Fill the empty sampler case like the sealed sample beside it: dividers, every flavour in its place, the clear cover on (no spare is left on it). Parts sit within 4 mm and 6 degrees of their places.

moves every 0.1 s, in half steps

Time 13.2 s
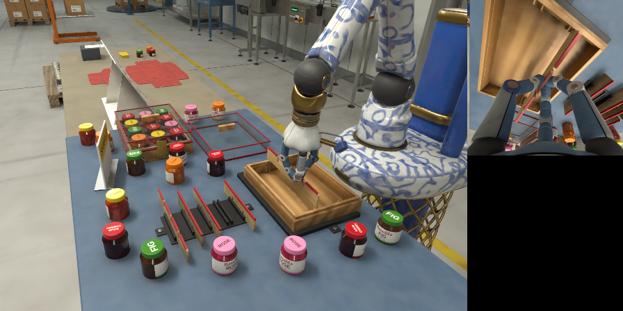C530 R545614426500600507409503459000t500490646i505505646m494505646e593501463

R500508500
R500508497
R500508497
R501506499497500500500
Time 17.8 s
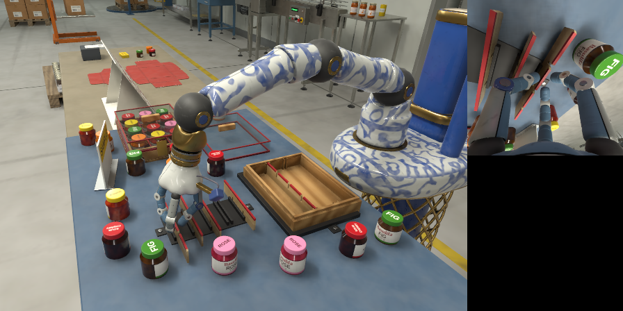C530 R473624393480597491411477460021t500481647i516510646m484509646e553549443

R500510500
hold
R500500500
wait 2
Rt500505500i496497500m504498500
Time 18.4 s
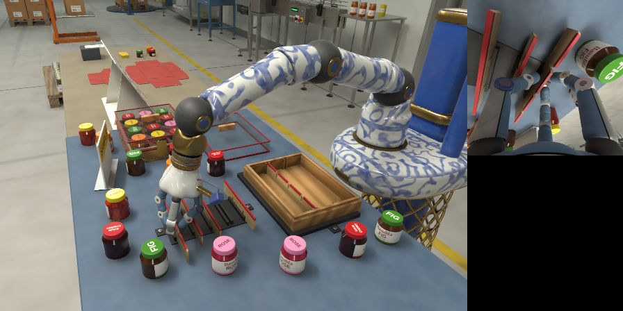C530 R473626393480597491411477460021t500481647i516510646m484509646e553549443

hold
Rt500505500i496497500m504498500
Rt500505500i495498500m504498500
Rt500505500i496498500m504498500
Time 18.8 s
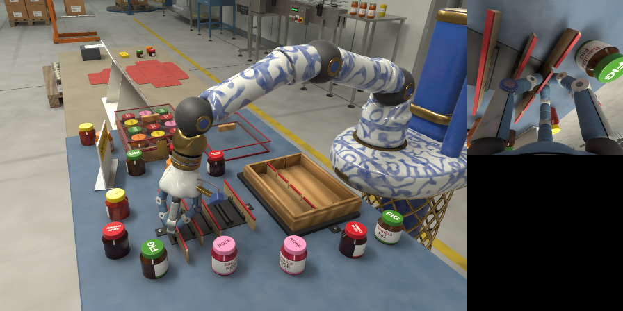C530 R473626393480597490411477460011t500487647i512507647m488507647e553549443

Rt500505500i495497500m504497500
Rt500500499i495497500m504497500
Rt500499499i495496499m505497499
Ri495496499m505496499
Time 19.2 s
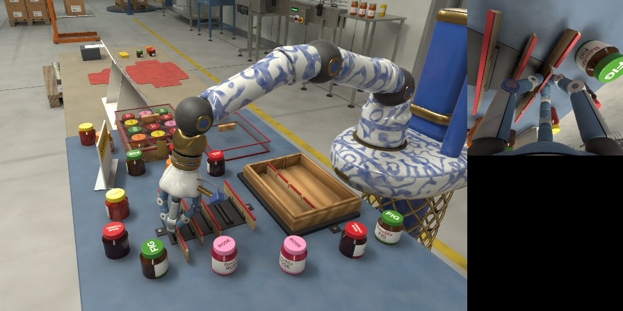C530 R473626393480597491411477460005t500487647i507505648m492505647e553549443

Rt500502499i498498498m502498499
Rt500510496i489493493m510494494
Rt500517492i481489486m518490487
Rt500521488i476486481m523487481
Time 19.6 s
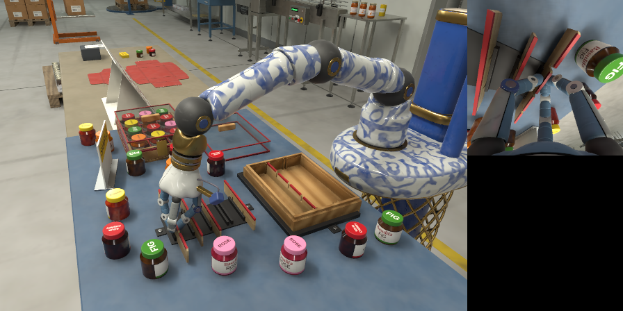C530 R473626393480597491411477460002t500488647i506504647m494504647e553549443

Rm522487482
R500486500
R500464500t500519489
R517446508501502499500
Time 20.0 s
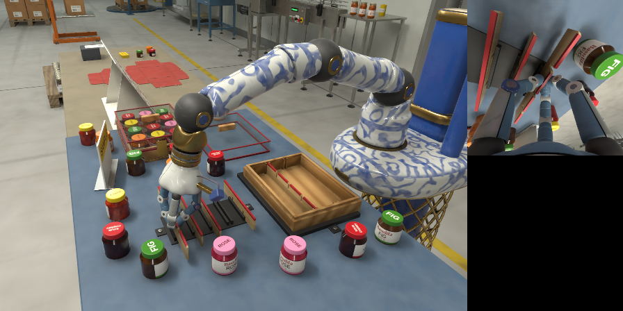C530 R473622393479597490411477460000t500489646i505504646m494504646e554548443

R546442521503502497500
R575446533503500494500
R595460544502500491500
R604476546502500491500
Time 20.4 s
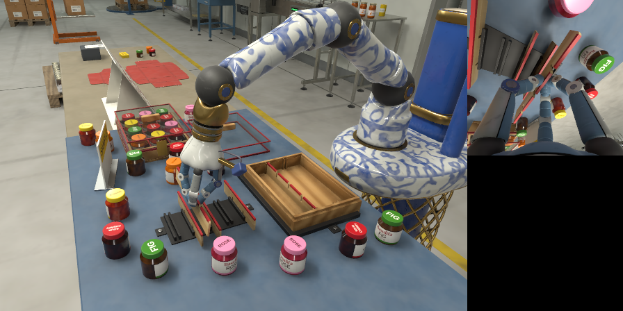C530 R487612400482598492411481460000t500489646i505504646m494504646e563528448

R607486546505500491500
R606490548505500491500
R606492548504500490500
R608490547504500490500
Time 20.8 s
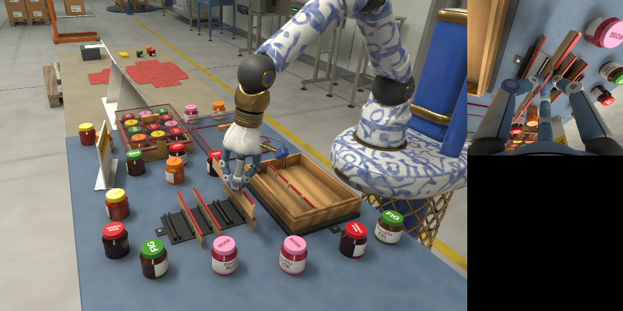C530 R510609410487599494410486459000t500489646i505504646m494504646e577511456

R607490546505500488500
R607492546505500488500
R606494548504500490500
R606494548505500491500
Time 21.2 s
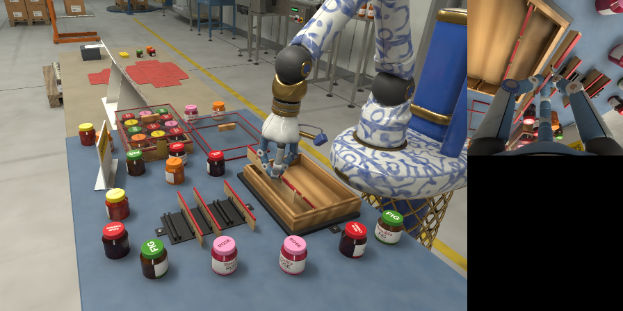C530 R533608420493600496409492459000t500489646i505504646m494504646e591501464

R607494546505500491500
R601498544504500490500
R591508540504500490500
R566520528504500493500
